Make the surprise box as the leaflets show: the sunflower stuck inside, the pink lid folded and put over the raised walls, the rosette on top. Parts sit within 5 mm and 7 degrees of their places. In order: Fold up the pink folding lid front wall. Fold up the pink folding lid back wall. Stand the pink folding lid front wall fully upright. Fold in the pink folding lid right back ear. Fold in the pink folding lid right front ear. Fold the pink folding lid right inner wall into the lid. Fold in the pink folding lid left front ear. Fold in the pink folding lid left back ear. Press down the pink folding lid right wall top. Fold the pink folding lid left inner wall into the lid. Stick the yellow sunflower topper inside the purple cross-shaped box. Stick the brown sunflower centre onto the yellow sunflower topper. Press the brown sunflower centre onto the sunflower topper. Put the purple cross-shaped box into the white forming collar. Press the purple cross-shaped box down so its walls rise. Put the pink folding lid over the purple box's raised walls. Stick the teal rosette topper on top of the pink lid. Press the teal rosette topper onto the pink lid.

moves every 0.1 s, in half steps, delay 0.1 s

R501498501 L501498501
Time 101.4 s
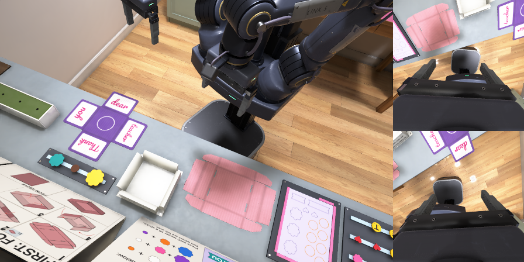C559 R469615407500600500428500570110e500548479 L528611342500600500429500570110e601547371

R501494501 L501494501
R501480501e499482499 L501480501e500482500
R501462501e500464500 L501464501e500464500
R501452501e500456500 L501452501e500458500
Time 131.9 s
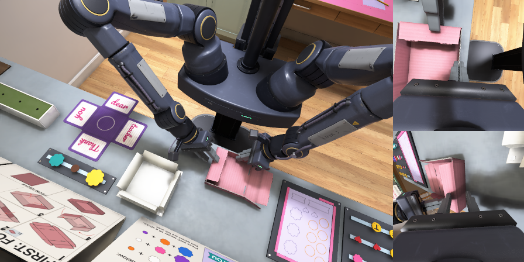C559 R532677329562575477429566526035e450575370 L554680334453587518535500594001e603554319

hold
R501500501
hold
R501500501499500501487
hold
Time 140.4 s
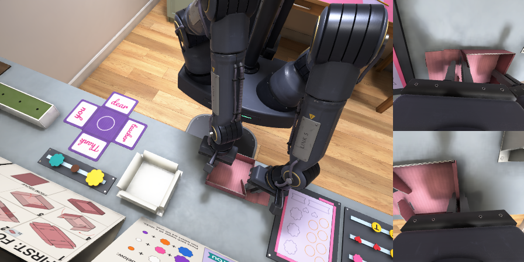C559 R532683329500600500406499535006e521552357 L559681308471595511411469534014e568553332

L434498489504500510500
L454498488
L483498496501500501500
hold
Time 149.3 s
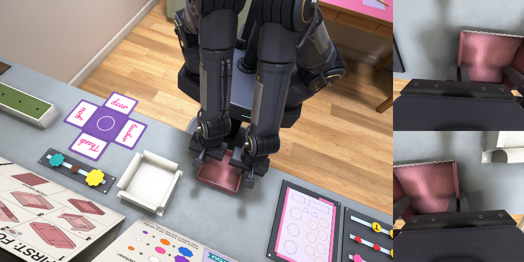C559 R525683332500600500406499535006e516551358 L556683320501600500406501535007e547554355

hold
hold
hold
R500504500499500501540 L499506501501500501490
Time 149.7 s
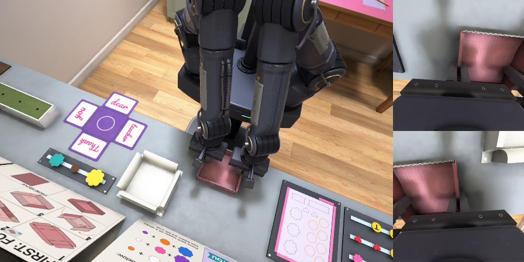C559 R525683332499600500406499535006e516551358 L556683320501600500406501535006e547554355

R500504500499500501540 L499504501
R500504500499500499540
R500496500499500499540 L499502501
R500458500499500501540 Le506498489
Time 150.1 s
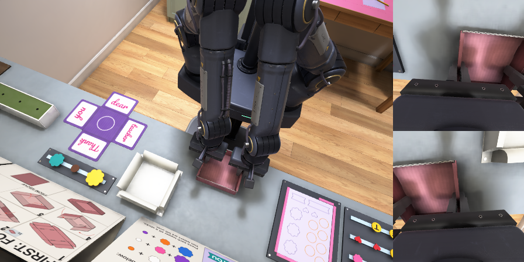C559 R525683332500600500406500535010e516551358 L556683320501600500406501535006e548554354

R496418501499500501540e471446558
R468418494500500500537e447452555
R431442486
R410470481500502500500
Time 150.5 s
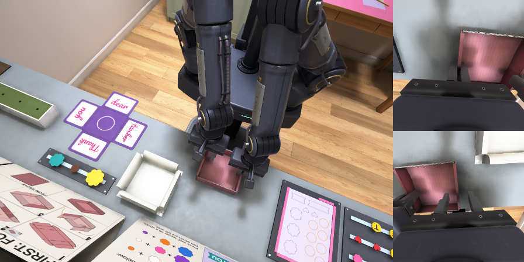C559 R519669330499600500406499535058e507542369 L555683319500600500406500535006e549554354

R401490479
R396498477
R396500477
R396500477500502500500
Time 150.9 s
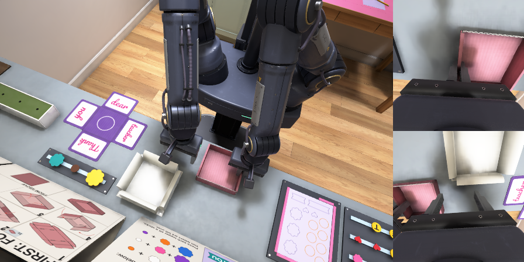C559 R501666326500600500407500536075e496543370 L555683320500600500406500535006e549554354

R396498477
R396498477
R399498477
R399498477
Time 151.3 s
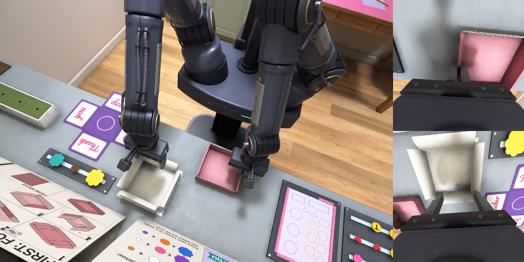C559 R477666321500600500407500536075e483547370 L555683320500600500406500535006e549554354

R399498477
R398500476499502501500
R402500478
R403504479
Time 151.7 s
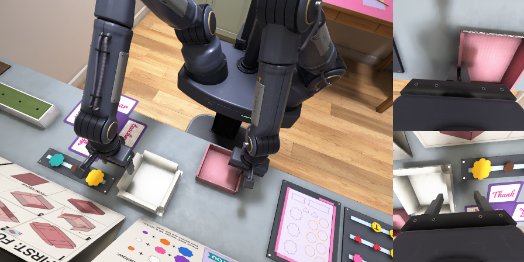C559 R451666315500600500407500537075e470555369 L555683320500600500406500535006e549553354

R416512481
R450530489
R483540496
R500526500
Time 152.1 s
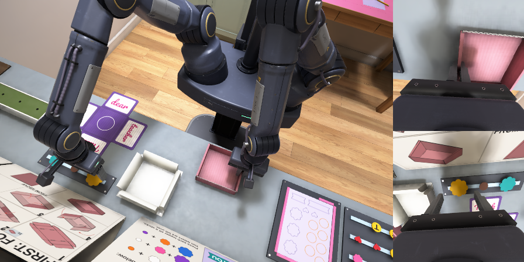C559 R437670311500600500407500537075e465562366 L555683320500600500406500535006e549553354

R503506500
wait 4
R504498502
hold
R503498500
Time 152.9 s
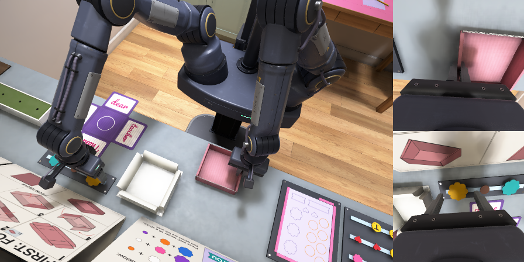C559 R436674311499600499407500537075e464564365 L555683320500600500406500535006e549553354

hold
hold
R504516502501502499494
R506532500
R504530499
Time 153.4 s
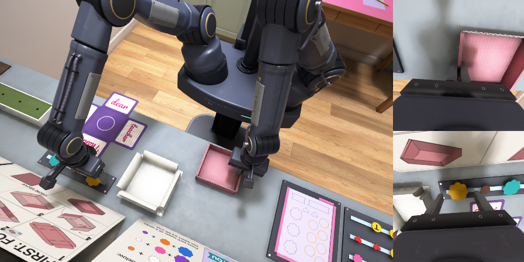C559 R437676311500600500407500538075e463566363 L555683320500600500406500535006e549553354

R503520500
R501510501
hold
hold
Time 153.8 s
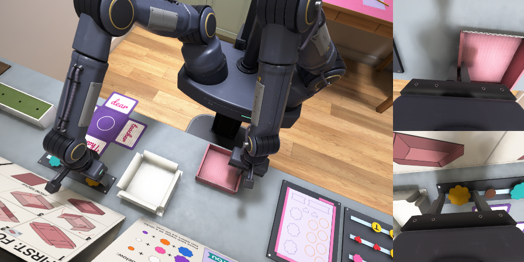C559 R437680311500600500407500538069e463568362 L555683320500600500406500535006e549553354

hold
hold
R501498501500500500481
hold
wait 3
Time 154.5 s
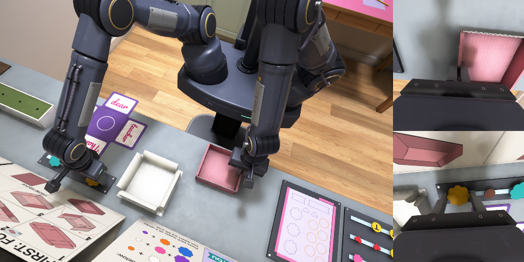C559 R437680311500600500407500538055e463568362 L555683320500600500406500535006e549553354

hold
R502482511500500500494
R501456534
R498452561
R497474586
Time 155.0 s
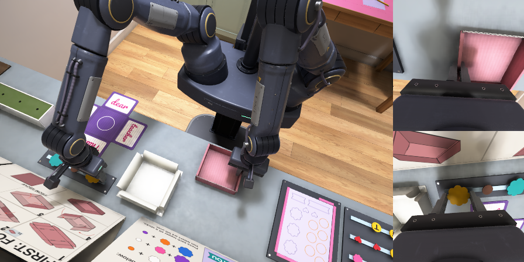C559 R437675316500600500407500538055e463561368 L555683320500600500406500535006e549553354

R496494598
R496498600
R496498603
R497498605
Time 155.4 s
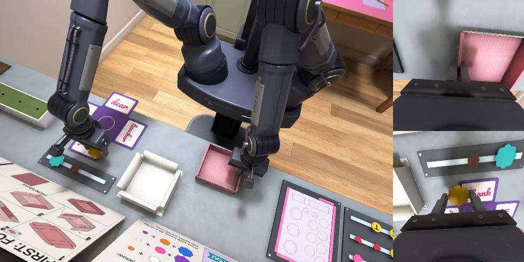C559 R435673337500600500407500538055e461552381 L555683320500600500406500535006e549554353

R496498600
R496498603
R497506589501498501500
R498522558
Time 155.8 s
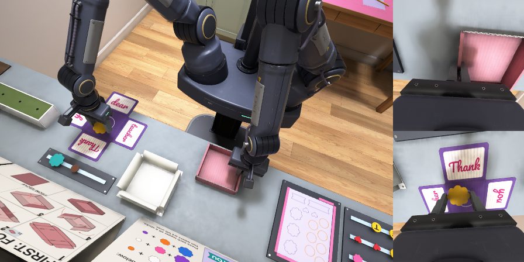C559 R434673357500600500407500538055e460548390 L555683320500600500406500535006e549554353

R501526531
hold
hold
R501498501500500500500
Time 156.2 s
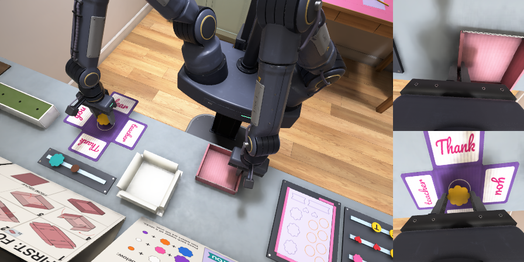C559 R434677365500600500407500537055e458549392 L555683320500600500406500535006e549554353

R501498501
hold
R500504500
R497518500
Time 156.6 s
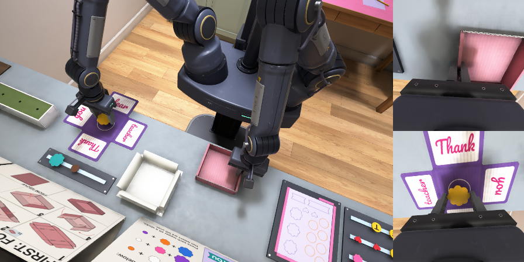C559 R434677366500600500407500537055e458550392 L555683320500600500406500535006e549554353

R497524500
R499520501
R500516500
R501514501
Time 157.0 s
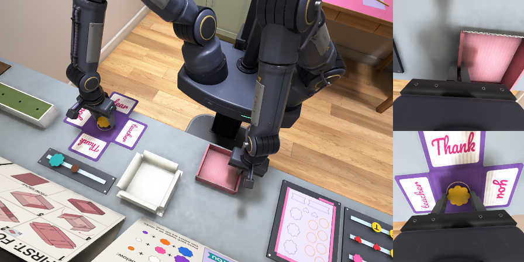C559 R433682365500600501407500537055e455553390 L555683320500600500406500535006e549554353

R501508501
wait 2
R501504501500500500510
R501504501500500500508 L501502501500500500500
hold
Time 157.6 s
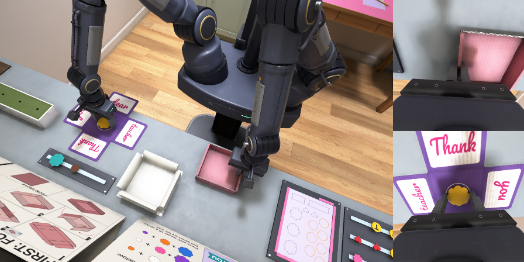C559 R433683365500600500407500537054e455554389 L555683320500600500406500535006e549554353

hold
hold
hold
R502480496
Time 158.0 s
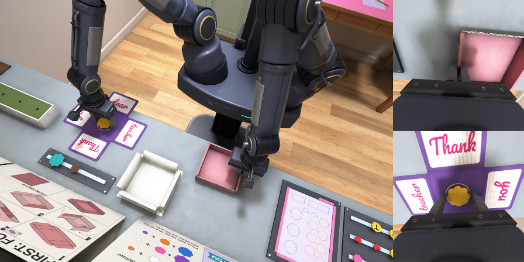C559 R433684365500600500407500537062e455554389 L555683320500600500406500535006e549554354

R499444490 L503502500
R492434467
R484458437
R479482417
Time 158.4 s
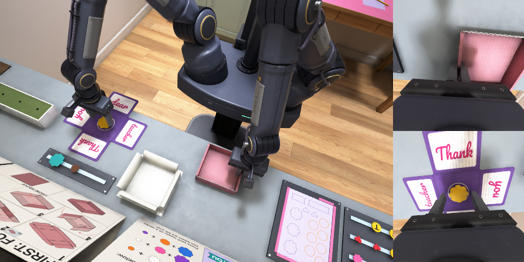C559 R431674360500600500407500537062e459550391 L555683320500600500406500535006e549554353

R477490408
R477492411
R477492411500502500500
R477494411
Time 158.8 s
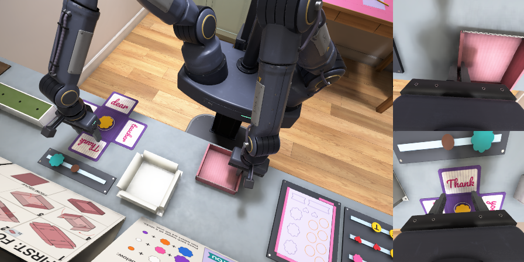C559 R425672340500600501407500537062e457556380 L555683320500600500406500535006e549553353

R475494409
R479500422
R486512440
R492514461
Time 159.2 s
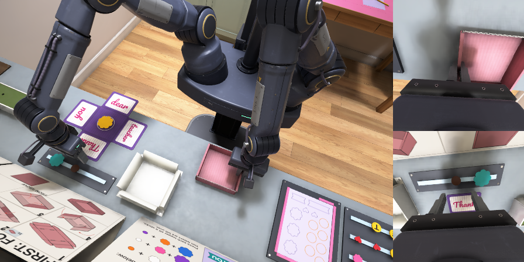C559 R421672324501600501407500538062e456564372 L555683320500600500406500535006e549553353

R498506486
R501500499
R501498501
hold
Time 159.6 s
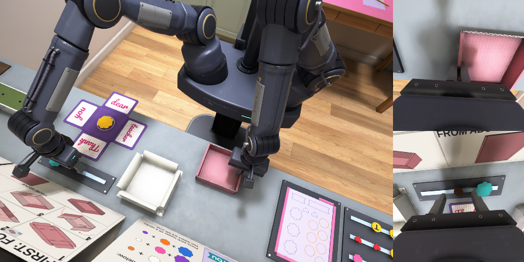C559 R419674318500600501407500538062e456568369 L555683320500600500406500535006e549553353

R501506501499502501477
R503520500
R503528500499500501500
R503524500
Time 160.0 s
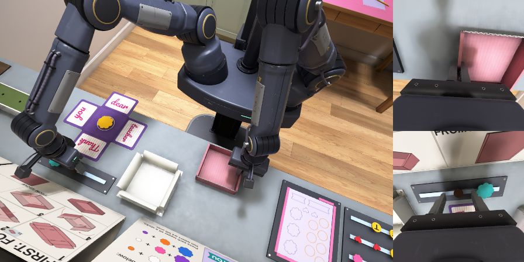C559 R419678318500600500408500538062e455570368 L555683320500600500406500535006e549553353

R503514503
R503504503
hold
hold
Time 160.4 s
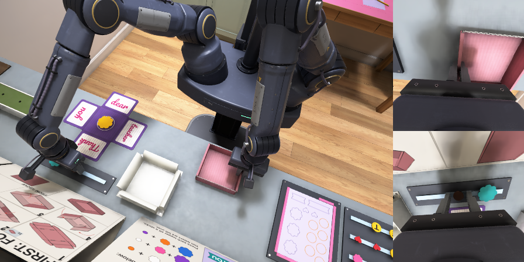C559 R419680318500600500408500538039e455571368 L555683320500600500406500535006e549553353

hold
hold
R503498500500500500482
hold
hold
R501498501
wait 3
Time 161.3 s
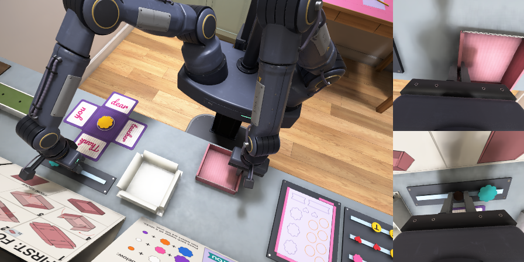C559 R419680318500600500408500538025e455571367 L555683320500600500406500535006e549553353

R503498500499500501494
R504480507
R507448520
R515442543
R524468572
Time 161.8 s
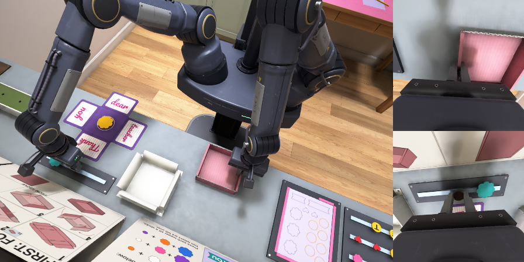C559 R420673321499600499408500538025e457563373 L555683320500600500406500535006e549553353

R526492589
R527498594
R529498595501498499500
R529498592
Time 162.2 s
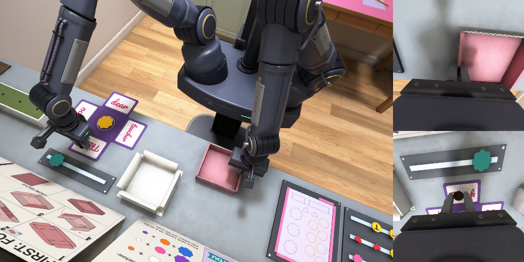C559 R426672340499600499408500538025e458553384 L555683320500600500406500535006e549553353

R529500592
R530500594
R526508576
R517522549500498500500
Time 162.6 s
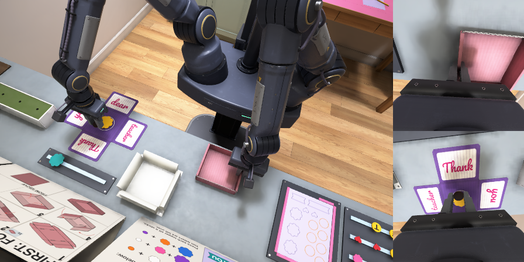C559 R432672361500600499407500537025e460547394 L555683320500600500406500535006e549554353

R508524527
R504512510
hold
R503498500
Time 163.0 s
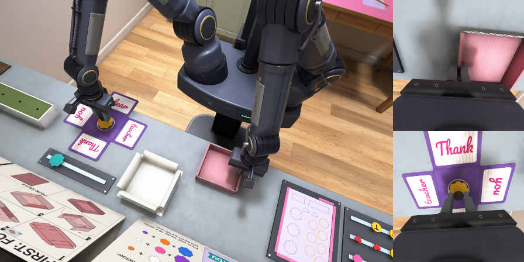C559 R433676366500600499407500537025e458548394 L555683320500600500406500535006e549553353

hold
R501506499
R500520500
R500526500
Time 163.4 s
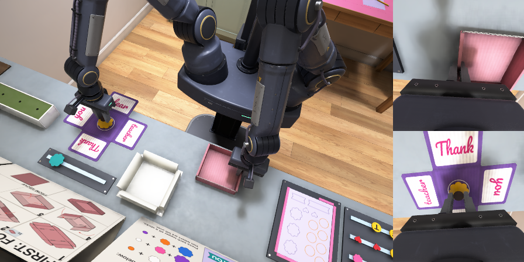C559 R433678365500600499407500537025e457550393 L555683320500600500406500535006e549553353

R503520500
R503510500
hold
hold
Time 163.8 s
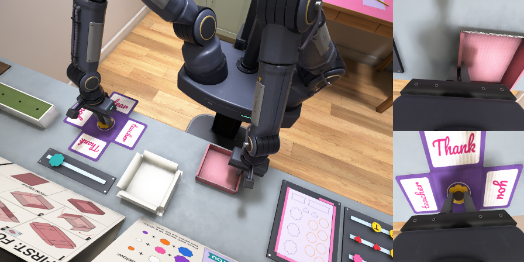C559 R433681365500600499407500537024e456552391 L555683320500600500406500535006e549553353

hold
R501500501500500500540
R501500501500500500540
R501500501500500500540
R501500501500500500540
R503498500500500500533
hold
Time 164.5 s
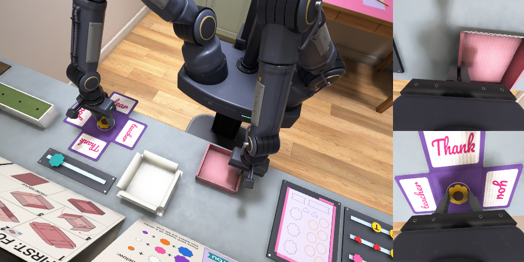C559 R433682365500600499407500537058e456552391 L555683320500600500406500535006e549553353

hold
hold
hold
hold
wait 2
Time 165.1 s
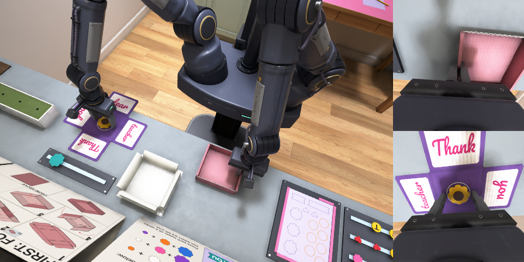C559 R433682365500600499407500537070e456552391 L555683320500600500406500535006e549553353

R506494500
R511484498
R527484492
R552492480
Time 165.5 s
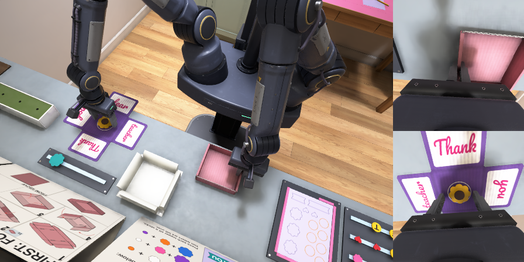C559 R435680365500600499407500537070e458550391 L555683320500600500406500535006e549554353

R552502480
R529508490
R507510499
hold
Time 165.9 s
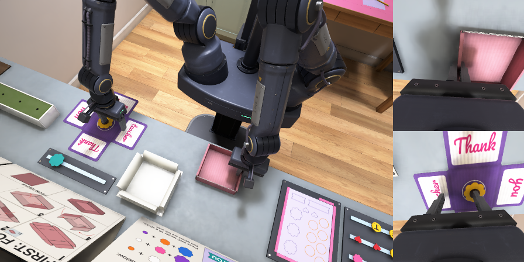C559 R442680361500600499407500537069e460550387 L555683320500600500406500535006e549553353

R501500501
R501494501
R481490509
R448494523
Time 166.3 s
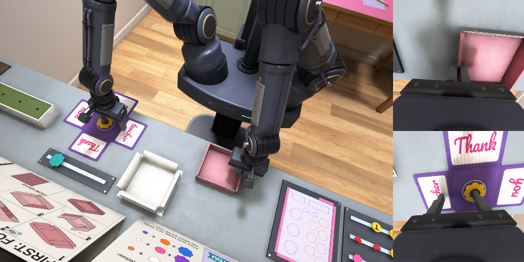C559 R442680362500600500407500537070e461550387 L555683320500600500406500535006e549553353

R443506524
R471520513
R496522504
R503510500501500501500
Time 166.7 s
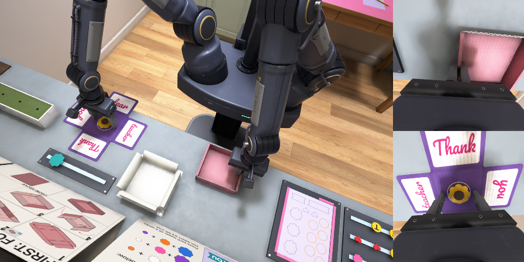C559 R433683365500600499407500537070e455553390 L555683320500600500406500535006e549553353

hold
R501498501
hold
R501498501500500500481
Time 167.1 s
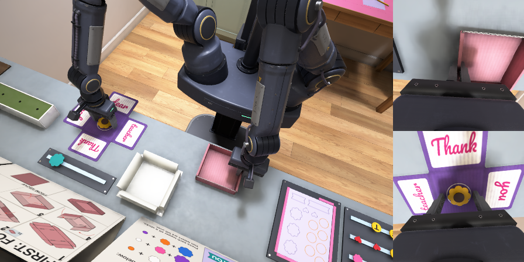C559 R433683365500600500407500537070e455553390 L555683320500600500406500535006e549553353

R503498500
hold
hold
hold
